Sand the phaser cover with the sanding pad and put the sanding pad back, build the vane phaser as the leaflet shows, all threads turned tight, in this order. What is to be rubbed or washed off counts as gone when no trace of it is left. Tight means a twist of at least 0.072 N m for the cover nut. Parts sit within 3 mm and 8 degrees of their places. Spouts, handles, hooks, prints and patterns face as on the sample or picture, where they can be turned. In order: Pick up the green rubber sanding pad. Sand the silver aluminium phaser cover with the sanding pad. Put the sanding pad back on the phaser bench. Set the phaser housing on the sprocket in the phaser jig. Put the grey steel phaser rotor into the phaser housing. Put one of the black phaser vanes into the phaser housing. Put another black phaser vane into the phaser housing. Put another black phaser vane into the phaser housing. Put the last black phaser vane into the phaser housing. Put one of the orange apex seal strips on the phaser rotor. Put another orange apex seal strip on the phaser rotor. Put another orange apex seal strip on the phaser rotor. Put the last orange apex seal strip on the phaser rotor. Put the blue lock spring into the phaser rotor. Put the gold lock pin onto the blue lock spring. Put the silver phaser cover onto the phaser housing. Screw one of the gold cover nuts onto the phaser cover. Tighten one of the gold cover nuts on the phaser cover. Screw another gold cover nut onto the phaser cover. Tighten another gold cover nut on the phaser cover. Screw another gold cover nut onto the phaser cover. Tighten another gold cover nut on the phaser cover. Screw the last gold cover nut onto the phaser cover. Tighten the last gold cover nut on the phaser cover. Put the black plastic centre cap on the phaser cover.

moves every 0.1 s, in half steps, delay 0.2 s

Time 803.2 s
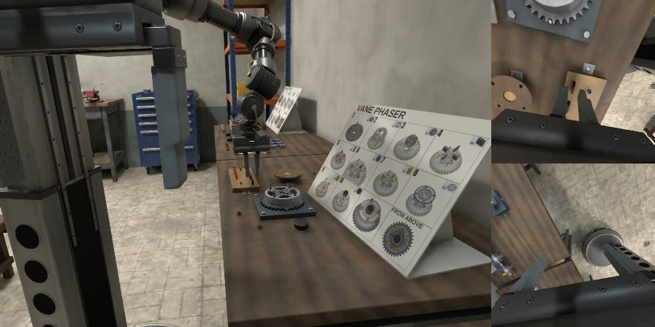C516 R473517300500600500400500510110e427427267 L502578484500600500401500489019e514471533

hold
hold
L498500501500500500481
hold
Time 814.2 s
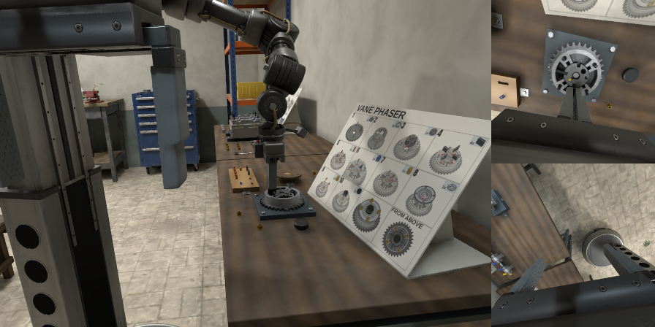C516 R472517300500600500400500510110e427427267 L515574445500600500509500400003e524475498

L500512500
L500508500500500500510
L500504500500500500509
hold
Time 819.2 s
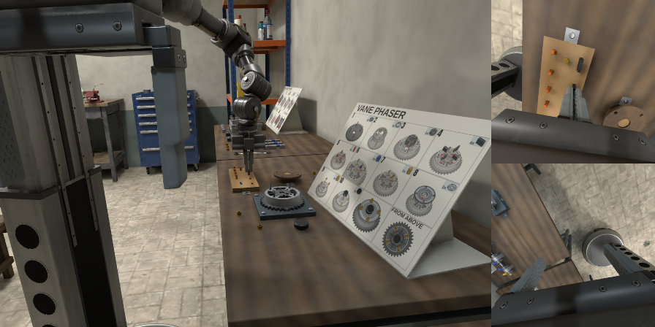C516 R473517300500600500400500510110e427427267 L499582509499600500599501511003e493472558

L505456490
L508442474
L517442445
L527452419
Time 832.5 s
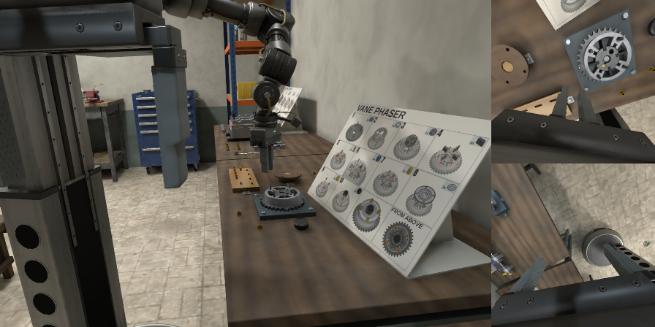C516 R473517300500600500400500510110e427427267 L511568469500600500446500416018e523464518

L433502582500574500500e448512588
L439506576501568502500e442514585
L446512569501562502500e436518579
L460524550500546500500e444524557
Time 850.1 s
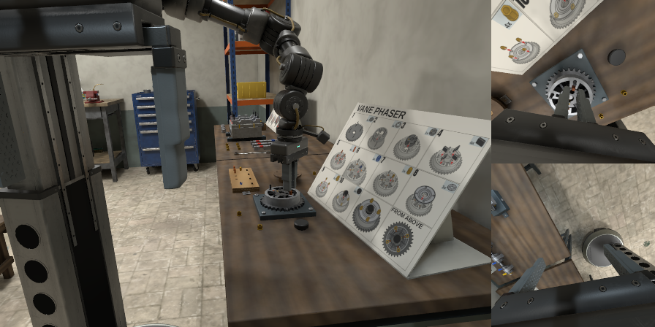C516 R473517300500600500400500510110e427427267 L526574442500600500438500421014e525474495

hold
hold
L500504500
L500510500
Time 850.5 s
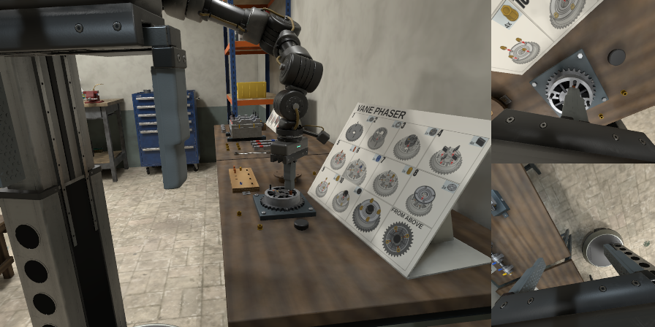C516 R473517300500600500400500510110e427427267 L526574442500600500438500421000e525474495

L501514502
L501516502
L499518503
L498518501
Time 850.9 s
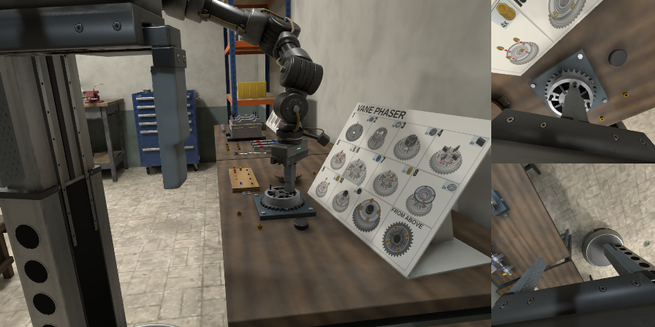C516 R472517300500600500400500510110e427427267 L526575442500600500438500421000e525475495

hold
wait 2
L501496502
L499484503
L499464503500502500500
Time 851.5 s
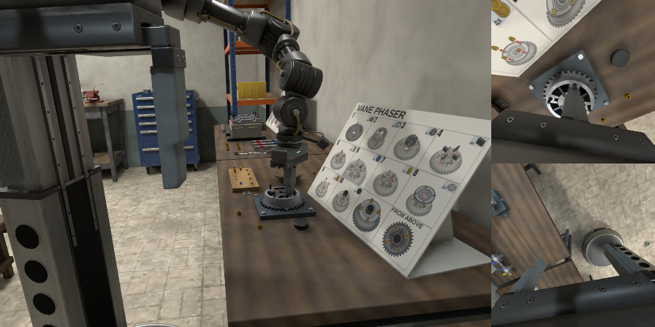C516 R472517300500600500400500510110e427427267 L526577442500600500438500421000e524476494

L492454509500504500519
L483460531500510500500
L469476557500518500500
L456490581500526500500
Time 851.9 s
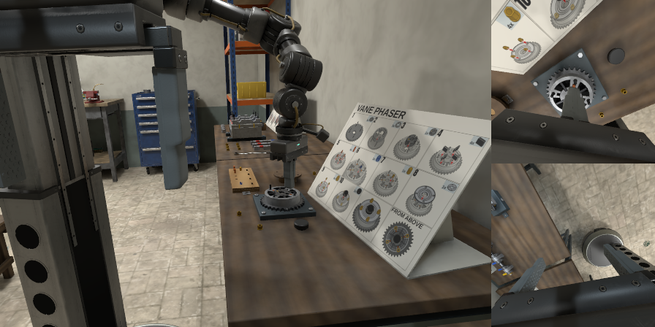C516 R473517300500600500400500510110e427427267 L526571443500600500437500422000e526473496

L448498596500530500500
L444500604501532502500
L444500602501532502500
L443500600500532500500
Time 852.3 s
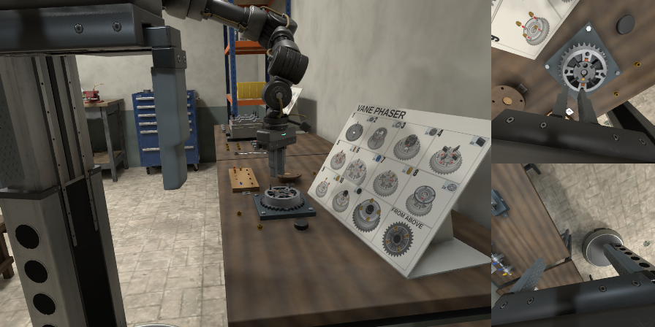C516 R473517300500600500400500510110e427427267 L518568458501600500425501433019e524470511

L442500602500534500500e457488597
L442500602501532502500
L444500602501532502500
L442502602500532500500
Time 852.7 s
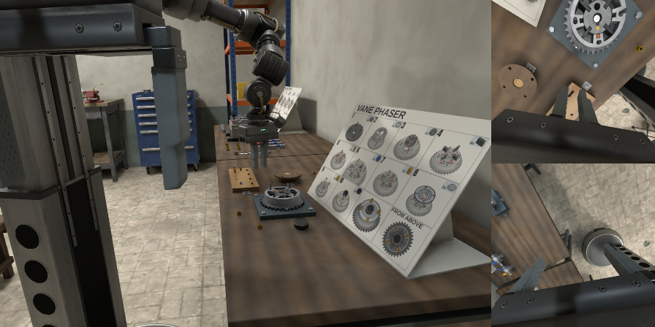C516 R473517300500600500400500510110e427427267 L506568479501600500412501452019e517468531

L443502600500532500500
L448504594500530500500
L453510584500528500500
L466524562500520500500
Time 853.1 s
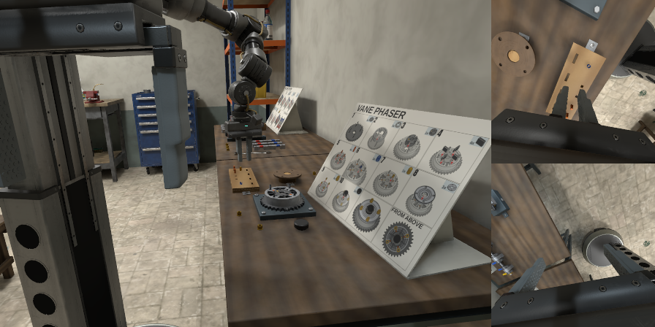C516 R473517300500600500400500510110e427427267 L495568499501600500404501473019e503465552

L480536541500514500500
L491536518
L496528508
L500516500
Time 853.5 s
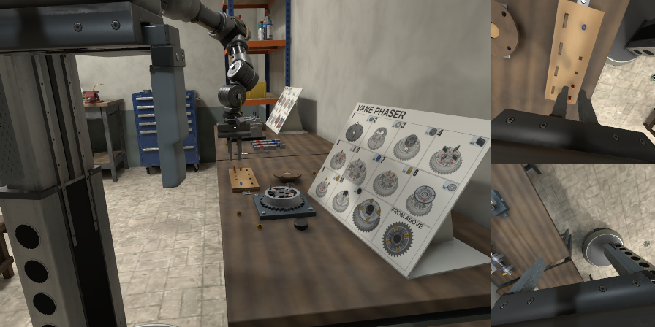C516 R472517300500600500400500510110e427427267 L487573513501600500401501488019e490464563

L500506500
hold
hold
hold
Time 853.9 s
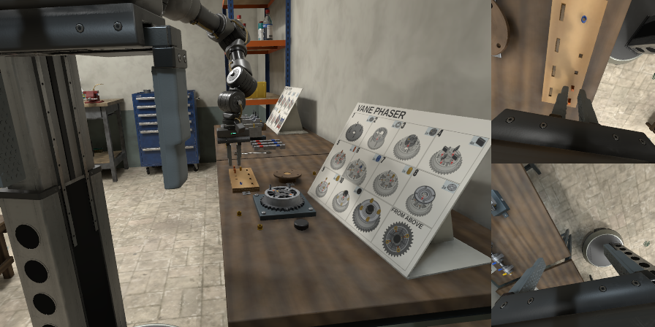C516 R473517300500600500400500510110e427427267 L487577513501600500401501489019e489466563

L502510499
L502520499501502502500e511508490
L500524500e513510487
L500522500
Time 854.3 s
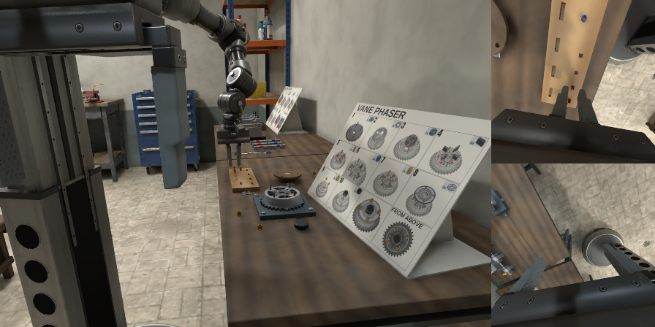C516 R473517300500600500400500510110e427427267 L487578514500600500401500489019e489467563

L500514500
L500506500
hold
L500500500500500500481
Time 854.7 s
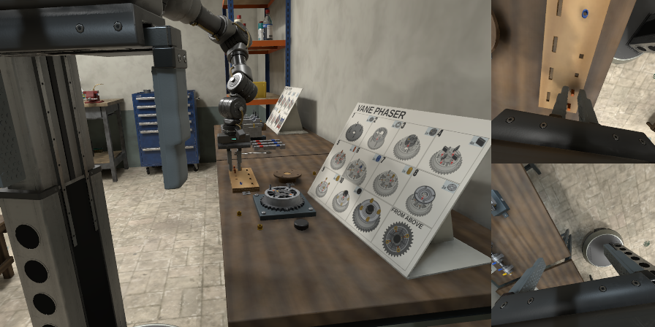C516 R473517300500600500400500510110e427427267 L487582513500600500401500490019e491469561

hold
hold
hold
hold
hold
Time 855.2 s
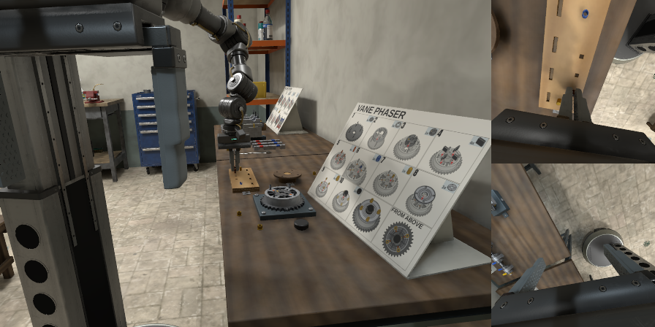C516 R473517300500600500400500510110e427427267 L487582513500600500401500490004e491469561

L498490501
L500476500
L506456492500502500500
L516442478500506500500
L529442450500516500500
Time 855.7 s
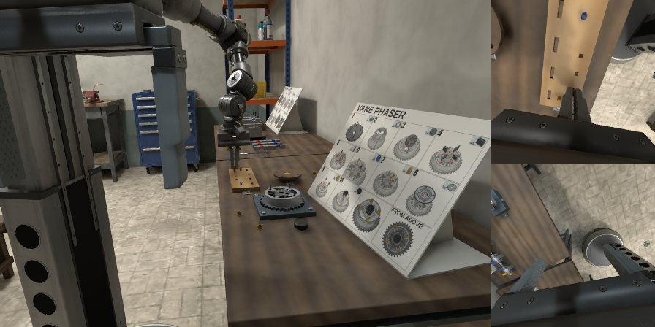C516 R473517300500600500400500510110e427427267 L487578513500600500400500490004e490467561

L544452426500526500500
L556468409501532502500
L561482401501536502500e595502400
L561492401502536499500
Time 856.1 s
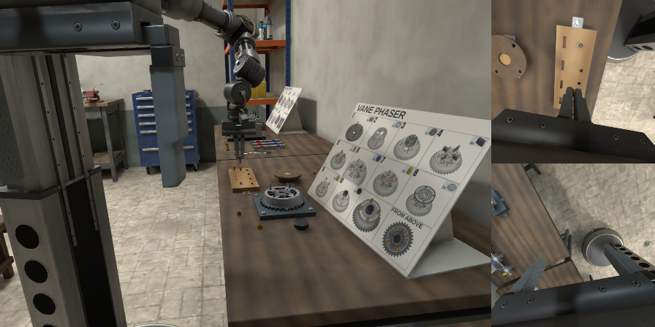C516 R472517300500600500400500510110e427427267 L494568502500600500400500503004e497464557

L561498401502536499500
L559500400500536500500
L559500400498536501500
L559500402498534501500
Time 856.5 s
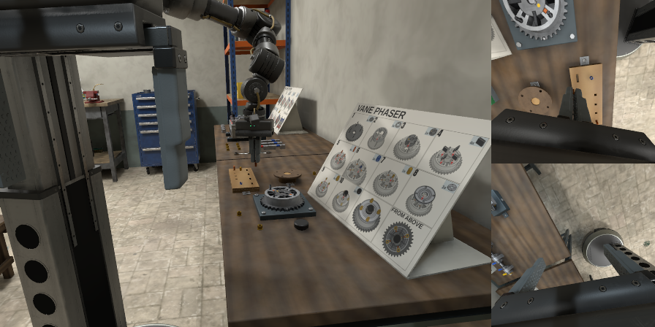C516 R473517300500600500400500510110e427427267 L506566482499600501404499528004e515465536

L560500403500534500500
L556500409499532498500
L549502420499528498500
L535514442500520500500
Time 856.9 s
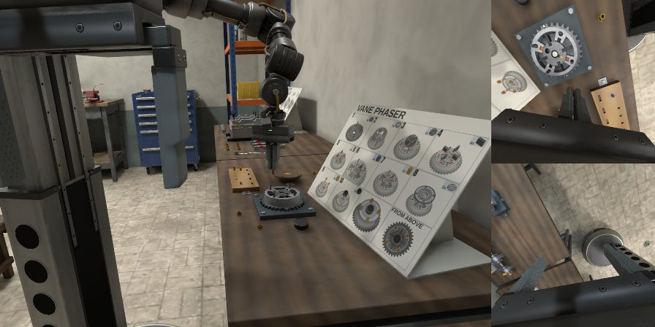C516 R473517300500600500400500510110e427427267 L518566462499600501414499551004e524465516

L522524461500514500500
L509530484
L503526497
L501516502
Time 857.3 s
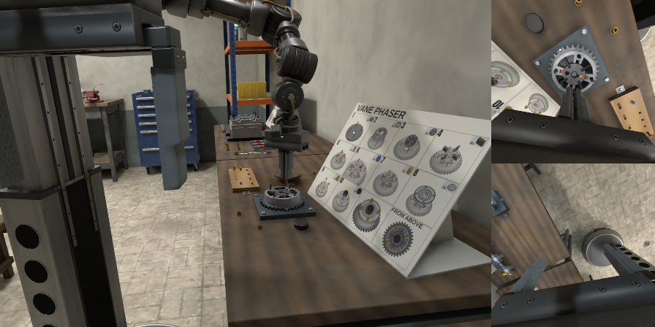C516 R473517300500600500400500510110e427427267 L525570451499600501421499562004e527467502

hold
hold
hold
L499500503
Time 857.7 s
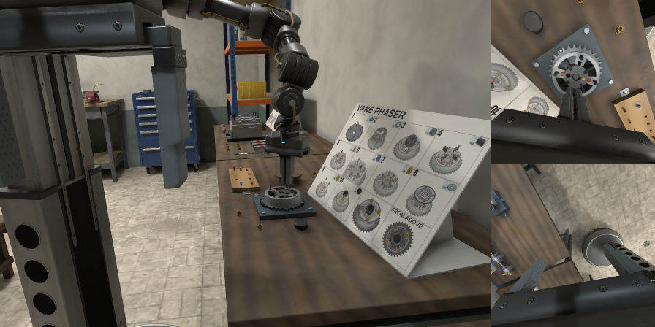C516 R473517300500600500400500510110e427427267 L525572451500600501422499562004e526469501

L499502503497502499500
L499504503
L501508502
L500510500
